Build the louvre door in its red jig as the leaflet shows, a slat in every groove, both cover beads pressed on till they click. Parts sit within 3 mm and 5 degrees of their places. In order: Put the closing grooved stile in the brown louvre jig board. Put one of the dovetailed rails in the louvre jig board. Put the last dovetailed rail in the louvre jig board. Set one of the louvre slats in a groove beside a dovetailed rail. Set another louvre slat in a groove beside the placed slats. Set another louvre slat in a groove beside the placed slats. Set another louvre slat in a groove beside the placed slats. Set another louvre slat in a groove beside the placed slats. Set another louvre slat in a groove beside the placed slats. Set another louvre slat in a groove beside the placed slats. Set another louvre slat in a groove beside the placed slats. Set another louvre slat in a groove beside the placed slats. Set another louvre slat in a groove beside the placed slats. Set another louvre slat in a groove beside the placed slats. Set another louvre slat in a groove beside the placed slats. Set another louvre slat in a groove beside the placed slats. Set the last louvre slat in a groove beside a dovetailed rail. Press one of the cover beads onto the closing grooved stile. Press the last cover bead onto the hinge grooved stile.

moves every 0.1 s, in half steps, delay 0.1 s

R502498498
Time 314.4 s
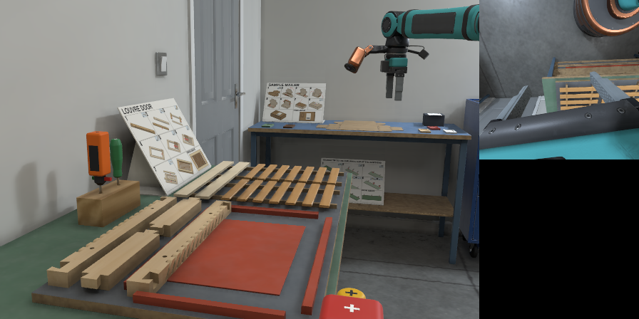C511 R624526628500600500490500400110

E490503
E465509
E433517
E409522
E405523
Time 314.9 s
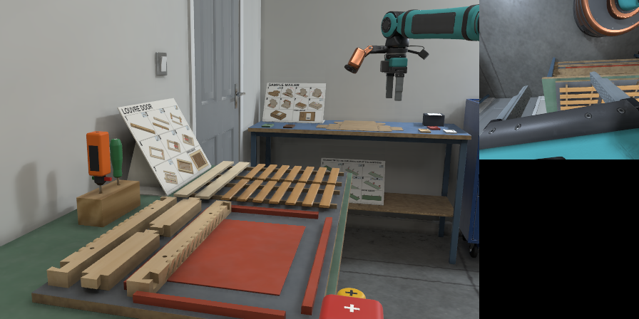C511 R624526628500600500490500400110

E425518
hold
hold
hold
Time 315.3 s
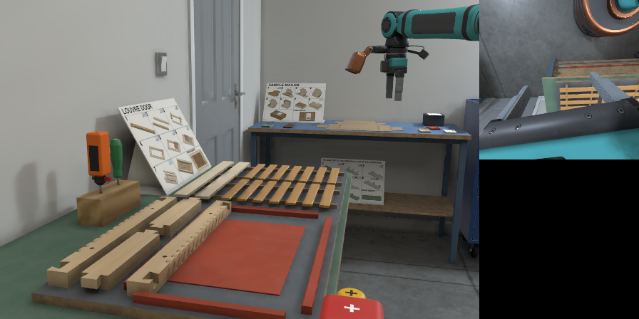C511 R624526628500600500490500400110

hold
hold
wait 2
R482502482500496500460
R459506466500490500460
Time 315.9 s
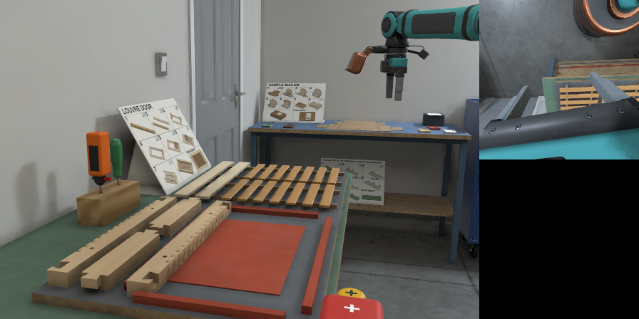C511 R624526628500600500490500400110

R426514443500484500460
R404518426500480500478
R389522414500476502500
R383524408500474502500
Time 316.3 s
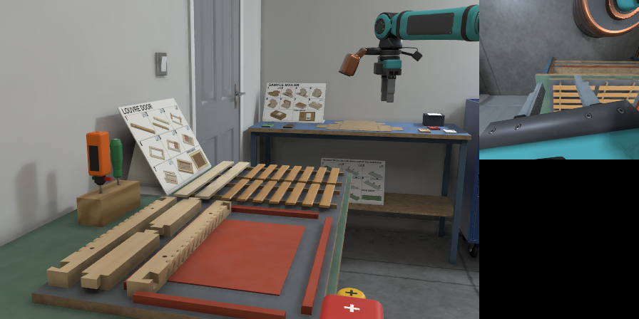C511 R613529620501600500498500400056

R380524406500474502500
R377526406500474502500
R376526405500474502500
R377526405500474502500
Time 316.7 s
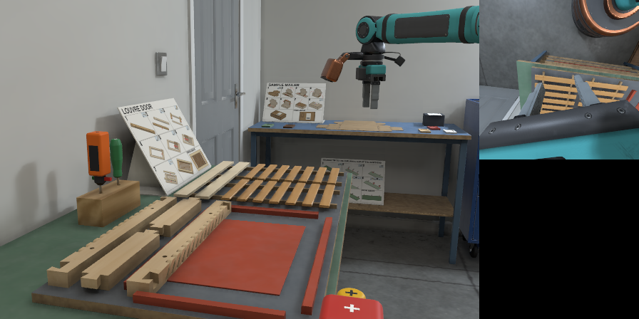C511 R595533606501600500512500401056

R378524405500474502500
R378526404500474502500
R377526405500474502500
R377526405500474502500
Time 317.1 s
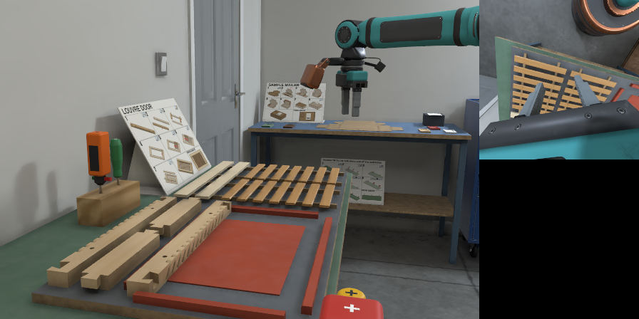C511 R579537594501600500523500403056

R377524406499474502500
R377524405499474502500
R376526406499474502500
R376526406499474502500
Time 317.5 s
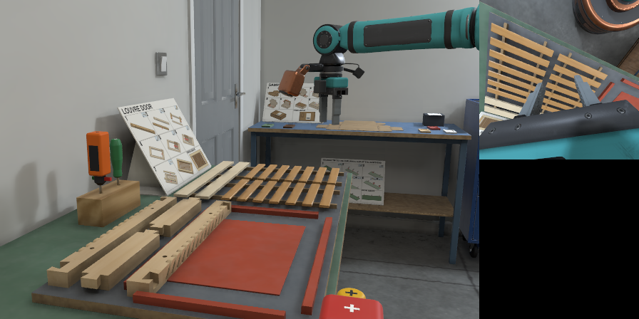C511 R560541580501600501536501407056

R375526405499474502500
R376524406499474502500
R376526405497474501500
R376526406497474501500
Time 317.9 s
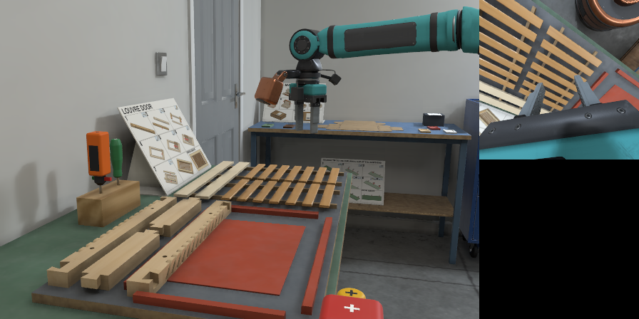C511 R541545567501600501549501413056

R376526407499474502500
R376526405499474502500
R376526406499474502500
R377526405499472502500
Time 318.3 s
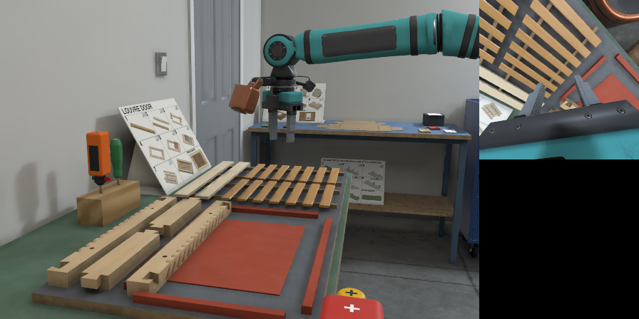C511 R522549553501600501560500420056

R375526407499472502500
R376526405499474502500
R377526407499474501500
R376526407499474501500
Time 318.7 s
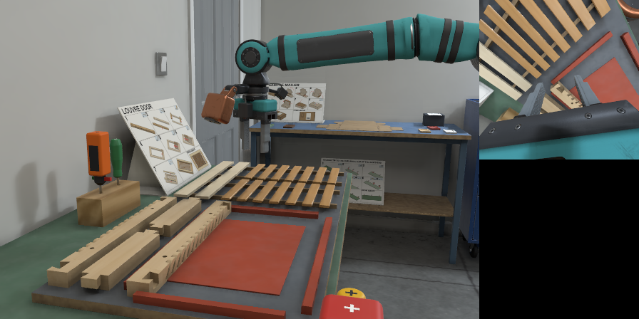C511 R504553539501600500571500429056

R377526407499474501500
R376528406498474501500
R376528408498474501500
R377528408500474503500
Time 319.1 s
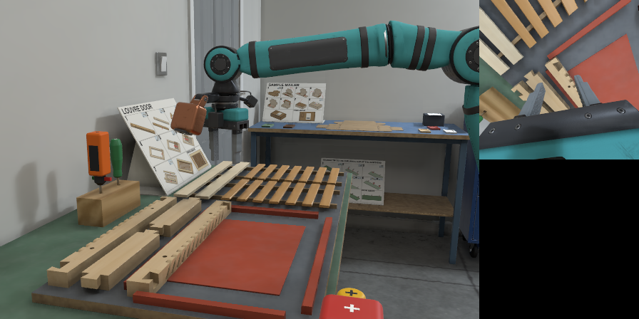C511 R485558525500600500580500440056

R378526407500474503500
R379526407499474503500
R377526406500474500500
R376528407500474500500
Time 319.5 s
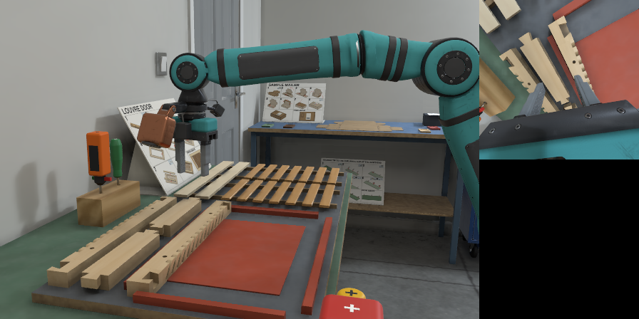C511 R466562511500600500587500451056

R379532410500474500500
R384538414498474501500
R399552422498478501500
R414566435498482501500
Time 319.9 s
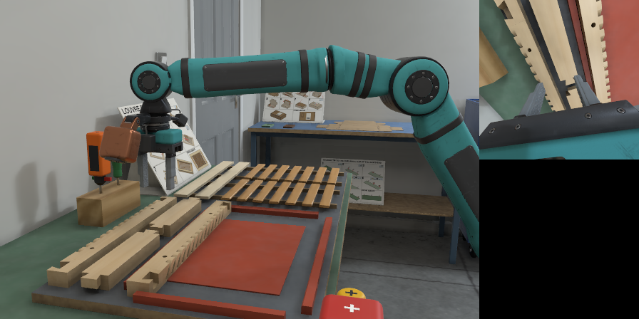C511 R447567497500600500593500463056

R439574454501488502500
R463570470501492502500
R483550486
hold
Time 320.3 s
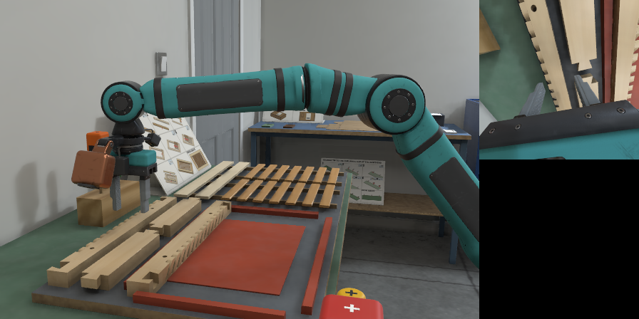C511 R436577489500600500596500471056

hold
hold
hold
hold
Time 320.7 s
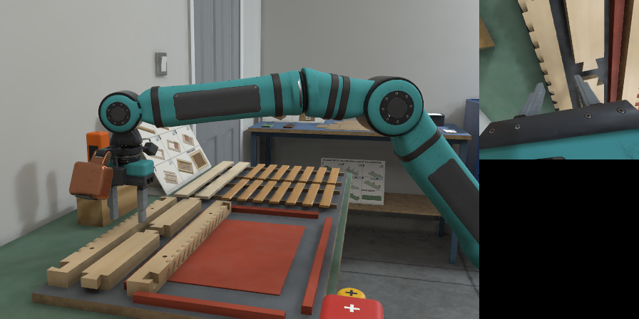C511 R435581488500600500596500472056

hold
hold
R502494501
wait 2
R499508502
R492520502
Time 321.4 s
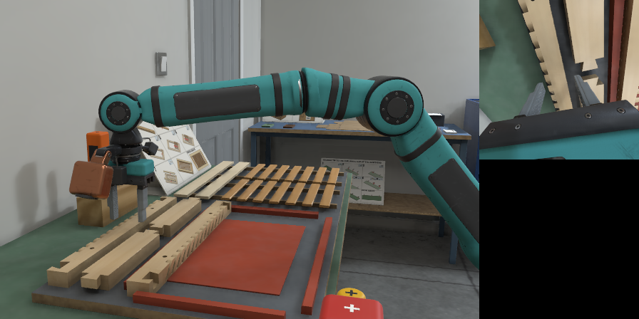C511 R435581488500600500596500472056

R492530502
R494532502498498501500
R499522502
hold
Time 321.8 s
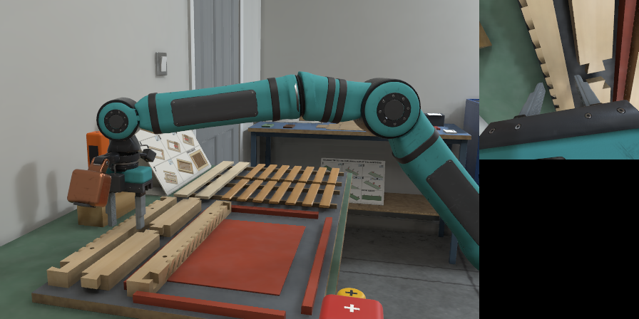C511 R434585488500600500596500472056

R502504501500500500500
hold
hold
hold
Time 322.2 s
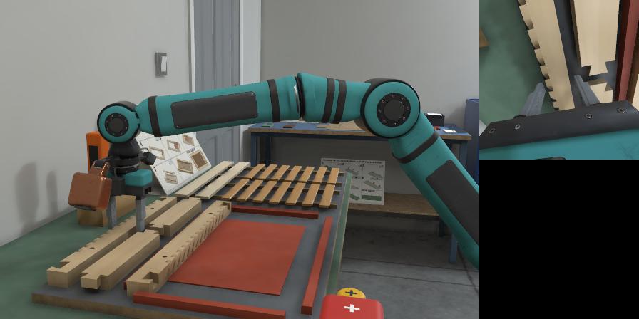C511 R434587488500600500596500472056

R502496499500500500460
R502496499500500500460
R502496501500500500460
R502496501500500500490
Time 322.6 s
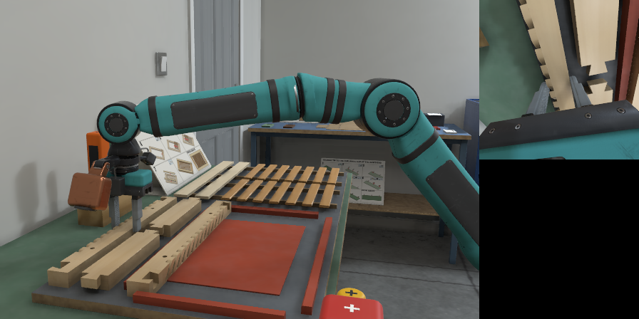C511 R434587488500600500596500472040

R502492501500500500490
R502474501500500500490
R504448501
R521426494
R546414487
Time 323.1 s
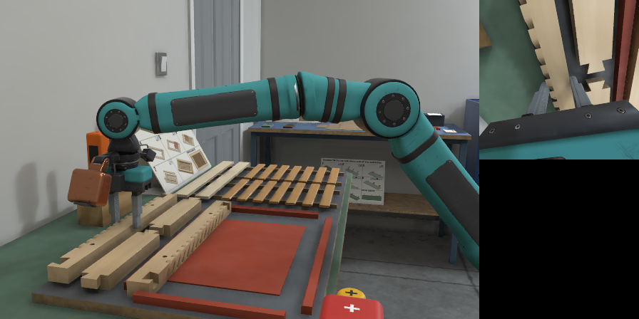C511 R434583488500600500596500472040

R581432477
R611458468
R631480462
R640492459
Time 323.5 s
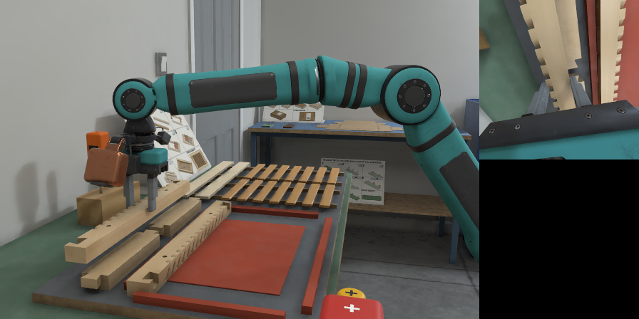C511 R445574485500600500596500472040

R645496460
R645498460
R647498460
R647498460
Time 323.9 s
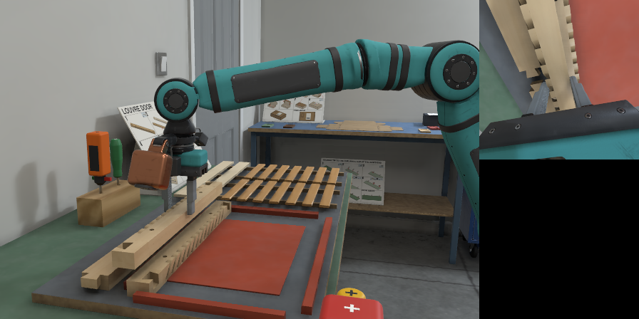C511 R467574479499600500596501472040

R647498460
R645498460
R644498458
R645498460
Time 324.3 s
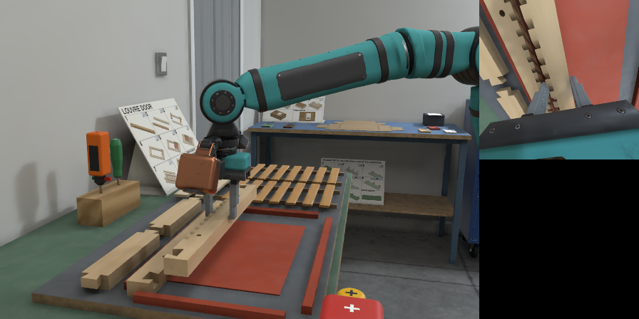C511 R488575472499600500596501472040

R646498458
R644500458
R639504462
R629512465
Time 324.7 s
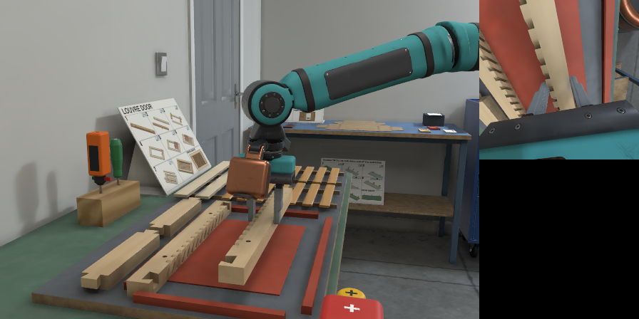C511 R510575466499600500596501472040

R604522472
R577530480
R547526489
hold
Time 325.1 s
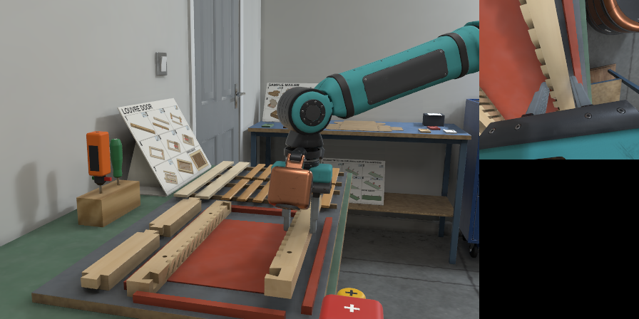C511 R525579462500600500596500472040

hold
hold
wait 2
R502502501
R502510501
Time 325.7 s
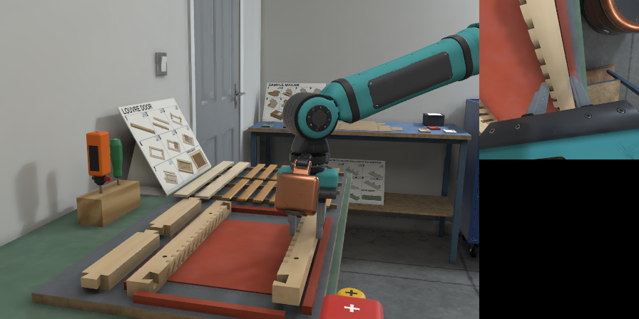C511 R527581461500600500596500472040

R502518501
R502524501
R502524501
R502524501
